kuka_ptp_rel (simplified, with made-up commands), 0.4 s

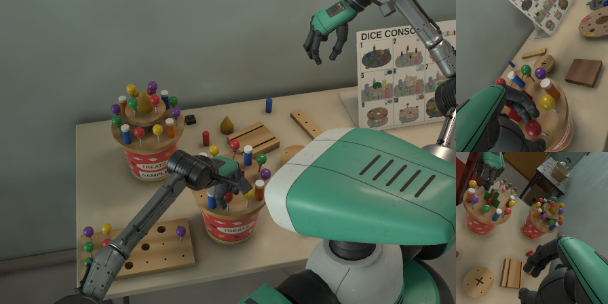R joints 143 72 -91 82 124 -99 -38, 479 -370 357, -1 0 -100, 49 87 -1, 22, tips 15 28 125, 24 65 126, 7 65 126, -10 40 66, -22 40 59. L joints 127 52 -90 126 108 -57 12, 400 14 214, -6 -5 -100, -41 91 -2, 31, tips 15 -24 124, 24 -70 125, 6 -70 125, -10 -41 61, -21 -39 55. Torso joints 143. Base. Camera -137 486 1126, 51 -45 -73, -66 -75 0

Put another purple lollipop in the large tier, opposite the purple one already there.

L: PTP_REL {A1 0.74, A2 -0.40, A3 1.19, A4 -1.00, A5 1.53, A6 -1.30, A7 -0.23}
L: GRIP(32.2)
L: SET_ring({ring_x 0.1, ring_y 0.9, ring_z 2.2})
L: SET_little({little_x -0.5, little_y 0.6, little_z 2.7})
